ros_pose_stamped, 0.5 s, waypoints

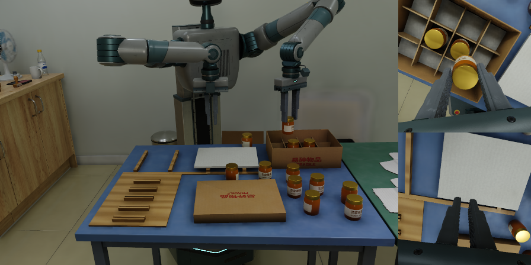R 464 -197 186, -1 0 -100, 48 88 -1, 14. L 549 106 168, 1 0 -100, 10 -99 0, 43. Base. Camera 1588 -747 603, -86 38 -35, 42 91 -5
right_pose: {position: {x: 0.4636, y: -0.1971, z: 0.1864}, orientation: {x: -0.248, y: -0.969, z: 0.002, w: 0.002}}
right_gripper: {position: 0.0139}
left_pose: {position: {x: 0.5488, y: 0.1057, z: 0.1676}, orientation: {x: -0.999, y: -0.051, z: -0.003, w: 0.001}}
left_gripper: {position: 0.0425}
base: {forward: 0.0000, left: 0.0000, turn_left: 0.000}

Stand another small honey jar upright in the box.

right_pose: {position: {x: 0.4640, y: -0.1976, z: 0.1864}, orientation: {x: -0.244, y: -0.970, z: 0.003, w: 0.004}}
left_pose: {position: {x: 0.4864, y: 0.0941, z: 0.1620}, orientation: {x: -0.991, y: -0.137, z: 0.002, w: 0.001}}
left_gripper: {position: 0.0297}
base: {forward: -0.0004, left: -0.0001, turn_left: 0.000}
